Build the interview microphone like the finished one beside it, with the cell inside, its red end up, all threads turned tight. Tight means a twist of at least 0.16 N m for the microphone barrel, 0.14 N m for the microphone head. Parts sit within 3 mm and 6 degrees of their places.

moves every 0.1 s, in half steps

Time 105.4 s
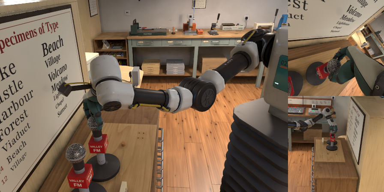C527 R459597398500600499445501583049t515512624i524575625m506576626r491539559l479540553e542578405

R503498497500404500500t500492500i500513500m500513500r499500503l500500503
R502498499501386502500t500497500i500509500m500509500
R502496499501380502500i499503500l500500503
R502496499501376502500t500502500r500500502
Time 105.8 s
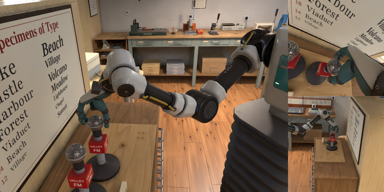C527 R459597398501600499404501527066t515506624i524587625m506587626r490539562l478540556e546592410

R502496499501376502500m500499500r500500502l500500502
R502498496501378502500r500500502
R505498496500376500500r500500502
R505496496500374500500t500505500i500496500m500495500r500501503l501499502
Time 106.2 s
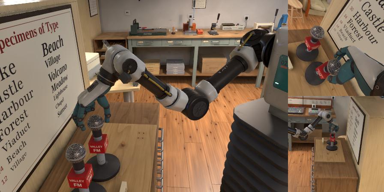C527 R459597397500600501415500448064t515507624i523586626m506586626r490539564l478540558e541595423

R506494498499374498500r500501502
R505496496499384498500i500496500m500495500
R506496498499398498500t500504500i500495500m500494500
R506496498499424498500t500504500i500495500m500494500
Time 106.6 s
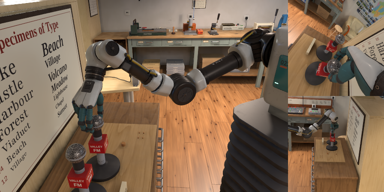C527 R459597397500600501476501403054t515512625i523581626m506580626r490540566l479539560e532583432

R506494500499456498500t500499500i500495500m500494500
Ri500495500m500494500
R504496499i500495500m500494500
Ri500494500m500497500
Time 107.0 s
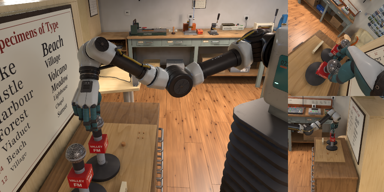C527 R459597397500600500496500400048t515511625i523575626m506574626r490540566l479539560e530577432

R504496499500502500500i500494500m500500499
R503496500500524500500t500503500i500499500m500497499
R501498502501554502500t500510499i500496499m500494498r500500499l500500499
R501498502501588502500t501516498i499493498m500491497r500500497l500500497
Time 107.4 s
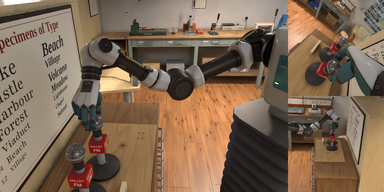C527 R459597397500600500480500402046t515512624i524573626m506573626r490540566l479539560e531582432

R503498500500610500500t501518498i499490498m500490497l501500497
R503496500498620501500r500500497
R503496500498624501500m500490497r500500497l501501497
R504496502500624500500
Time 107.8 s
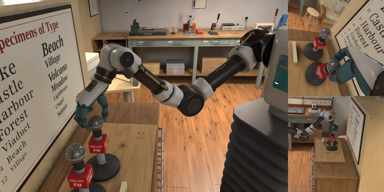C527 R458597397500600499417499444044t515514624i524572626m506573625r490540562l479539556e540595424

R504496502500622500500r500500497
R504496502502624499500r500500497l500500498
R506496500502624499500
R506496500503622500500r500501497l500500498
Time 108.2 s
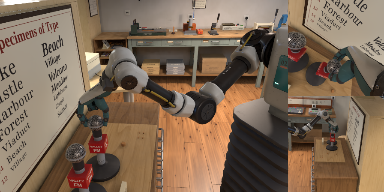C527 R458597398500600499403500523044t515514624i524573626m506573625r491540559l479540554e546593411

R507496499503620500500t501514498i499491498
R506496498503608500500t500506499i499496499m500496499r500500499
R506496498500592500500t500499500i500501500m500501500r500499501l500500501
R506496498500540500500t500498500i500503500m500503500
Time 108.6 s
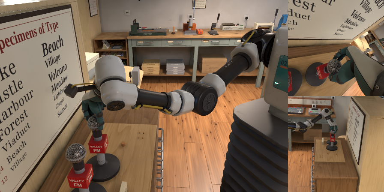C527 R459597398499600500443499582046t514513624i524573625m506573625r491540558l479540552e543580405

R504494499500480500500t501496500i500505500m500504500
R503496497502426499500t501490500i500514500m500513500r500500503l500500502
R502496499502398499500t500494500i499512500m500513500r500500503l501499503
R502498499502384499500t500498500i500508500m500508500r500499503l501498503
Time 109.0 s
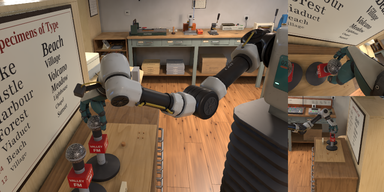C527 R459597398500600500418500558065t515505624i524585626m506585626r491540561l479539555e545587407

R502496499500380500500i500501500r500500502l501499503
R502496499501378502500t500502500i500499500r500500502l500500502
R503496497501378502500
R505496496500378500500r499500502l500500501
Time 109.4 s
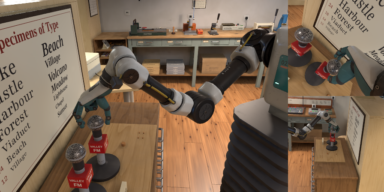C527 R458597398499600500402499481065t515507624i524586626m506587626r491539563l479539558e544596417

R503496495502376499500t500502500m500499500r499501503l500501502
R505496496502374499500t500505500i500496500m500495500
R505496496499374498500t500505500
R506494498499388498500t500505500i500496500m500495500
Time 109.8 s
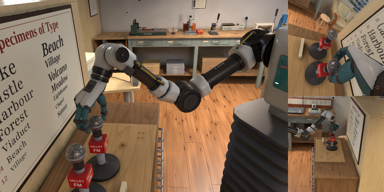C527 R459597397499600501449501414058t515511624i524583626m506583626r490540566l479539560e535590430

R506494498499404498500t500504500i500495500m500495500
R506494498499434498500t500504500m500495500
R504494499499466498500t500499500i500495500m500494500
R504496499i500495500m500494500
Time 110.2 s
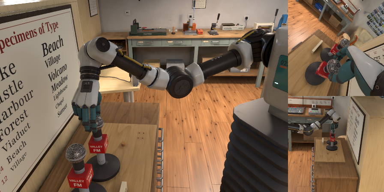C527 R459597397500600500494500400051t516512624i524579626m506577626r490540566l479539560e530578432

Ri500494500m500494500
Ri500494500m500494500
R504496499500508500500i500494500m500499500
R503498500500534500500t500504500i500498499m500498499
